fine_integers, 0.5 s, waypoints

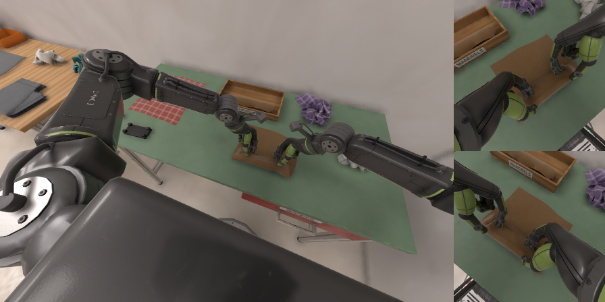R 424 -54 908, -43 29 -85, 90 24 -38, 22, tips 15 28 124, 23 66 125, 6 65 126, -10 40 66, -22 39 60. L 419 61 909, -43 -30 -85, -90 22 38, 22, tips 15 -29 124, 23 -65 125, 7 -65 126, -10 -40 66, -21 -39 59. Base. Head 22 58. Camera 88 26 1428, 49 20 -85, 38 -93 0
42382,-5399,90810,-16656,-19924,797,2232,1491,2801,12432,2346,6563,12522,629,6502,12567,-1012,4036,6633,-2164,3900,6004,41881,6123,90863,16821,-19716,-717,2173,1501,-2854,12430,2334,-6508,12520,673,-6545,12554,-953,-4000,6603,-2096,-3937,5923,0,0,0,3854,10119

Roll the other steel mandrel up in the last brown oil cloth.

43717,-5375,90078,-16096,-18881,1862,2289,1496,2797,12433,2345,6575,12524,632,6496,12569,-1042,4067,6641,-2142,3905,6003,43242,6109,90080,16274,-18693,-1782,2204,1505,-2844,12431,2383,-6470,12566,676,-6553,12558,-953,-3993,6599,-2153,-3933,5891,-1,-1,1,3828,10120
